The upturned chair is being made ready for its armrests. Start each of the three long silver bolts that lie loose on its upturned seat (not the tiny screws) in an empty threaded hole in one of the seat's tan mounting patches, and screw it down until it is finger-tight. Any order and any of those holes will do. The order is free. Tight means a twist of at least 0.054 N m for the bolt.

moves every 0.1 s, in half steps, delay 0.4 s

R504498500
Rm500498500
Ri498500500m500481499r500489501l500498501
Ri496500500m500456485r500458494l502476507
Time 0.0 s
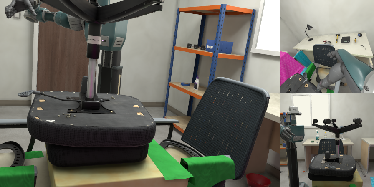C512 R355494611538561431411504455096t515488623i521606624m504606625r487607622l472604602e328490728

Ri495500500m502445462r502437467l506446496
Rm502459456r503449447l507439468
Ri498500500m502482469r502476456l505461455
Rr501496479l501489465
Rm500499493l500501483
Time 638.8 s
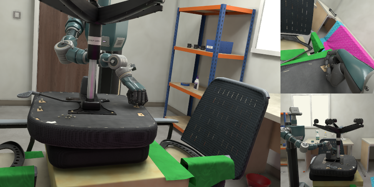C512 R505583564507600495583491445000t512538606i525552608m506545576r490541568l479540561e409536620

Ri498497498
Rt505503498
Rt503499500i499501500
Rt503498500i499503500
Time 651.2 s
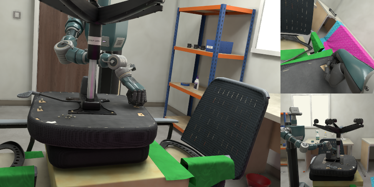C512 R505583564507600495583491445001t517534606i519555608m506545576r490541568l479540561e409536620

Rt491502500i509498500
Rt492502500i507496500
Rt496503500i502495500
Rt501505500i498494499
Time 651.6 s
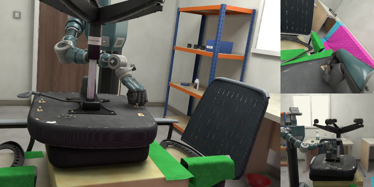C512 R505583564507600495583491445005t516532605i521559608m506545576r490541568l479540561e409536620

Rt504506499i496493498
Rt505505500
Ri497497499
Rt504502499
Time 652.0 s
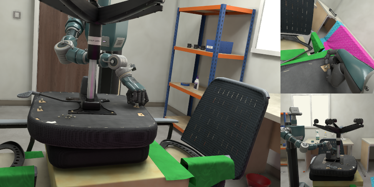C512 R505583564507600495583491445000t510536606i526553608m506545576r490541568l479540561e409536620

Ri497498498
Rt505501499i497497498
Rt505501499i497497498
Rt505502498i497497498
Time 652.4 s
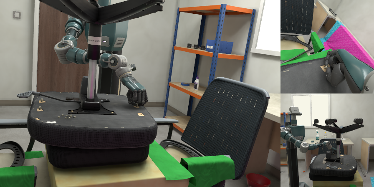C512 R505583564507600495583491445000t512538606i524553609m506545576r490541568l479540561e409536620

Rt505502498
Rt505503498i499497498
Rt503499500i499501500
Rt502498500i499504500
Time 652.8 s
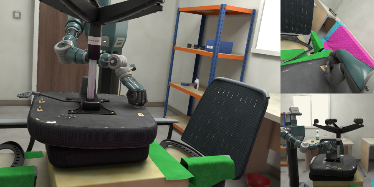C512 R505583564507600495583491445000t515536606i520554608m506545576r490541568l479540561e409536620

Rt502497500i499506500
Rt500498500i501504500
Rt496499500i505502500
Rt492501500i508498500
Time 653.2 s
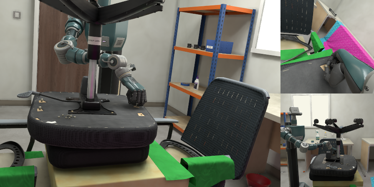C512 R505583564507600495583491445001t517534606i519555608m506545576r490541568l479540561e409536620

Rt490502500i507497500
Rt494503500i504496500
Rt499504499i500495499
Rt504506499i497494498
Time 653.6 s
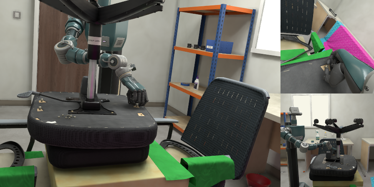C512 R505583564507600495583491445005t514532606i523559608m506545576r490541568l479540561e409536620

Rt505506499i496494498
Rt504503500
hold
Rt504501499i497497498
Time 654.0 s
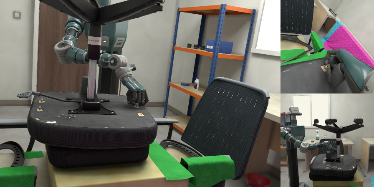C512 R505583564507600495583491445000t510537605i526553608m506545576r490541568l479540561e409536620

hold
Rt505501498i496498498
Rt506502498
Ri497497498
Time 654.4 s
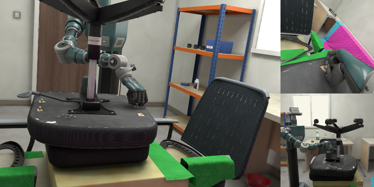C512 R505583564507600495583491445000t512538606i524553608m506545576r490541568l479540561e409536620

Rt505503499
Ri500497499
Rt502498500i499503500
Rt502497500i499506500
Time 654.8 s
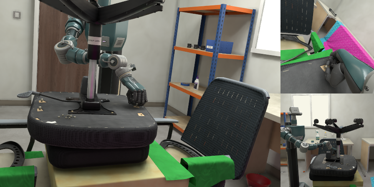C512 R505583564507600495583492444000t516536606i520554608m506545576r490541568l479540561e409536620

Rt501497500
Rt498498500i503503500
Rt493500500i507499500
Rt491502500i509497500
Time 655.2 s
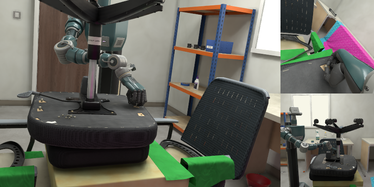C512 R505583564507600495583491445002t517534606i519556608m506545576r490541568l479540561e409536620

Rt493503500i506496500
Rt497504500i501496500
Rt502505499i498494499
Rt504506499i496493498
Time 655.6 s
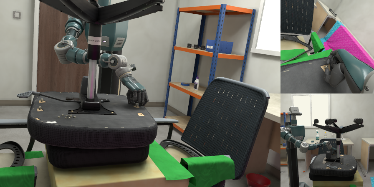C512 R505583564507600495583491445004t512533606i525558608m506545576r490541568l479540561e409536620

Rt505504499i497495498
Ri497497498
Rt504502499
Rt504501499i497498498
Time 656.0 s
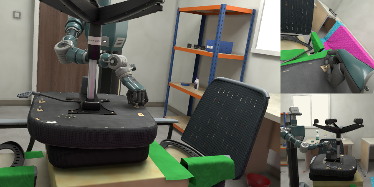C512 R505583564507600495583491445000t510537606i526552608m506545576r490541568l479540561e409536620

Rt505501499i497498498
Ri496498498
Rt505502498
Rt505503498
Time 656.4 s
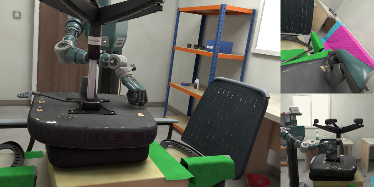C512 R505583564507600495583491445000t512537606i524553608m506545576r490541568l479540561e409536620

hold
Rt503499500i499502500
Rt502497500i498505500
Rt502497500i499505500
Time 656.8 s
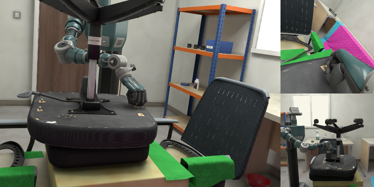C512 R505583564507600495583492445000t516536606i520554608m506545576r490541568l479540561e409536620

Rt499498500i501504500
Rt494500500i505501500
Rt491501500i508498500
Rt491502500i507496500
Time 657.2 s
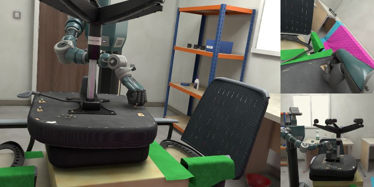C512 R505583564507600495583491445004t518532606i518558608m506545576r490541568l479540561e409536620

Rt496503500i504496500
Rt500504499i499495499
Rt504506499i496494499
Rt505505499i496494498
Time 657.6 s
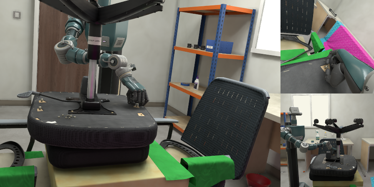C512 R505583564507600495583491445003t510533606i526557608m506545576r490541568l479540561e409536620

Rt504503500
R499500502i498497498
Rt504501499
Ri497498498
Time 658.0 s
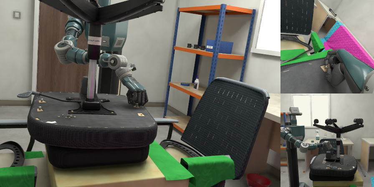C512 R505583564507600495583491445000t511538606i524553608m506545576r490541568l479540561e409536620

Rt505501498i497498498
Rt506502499i497498499
Ri498497499
Rt505503499
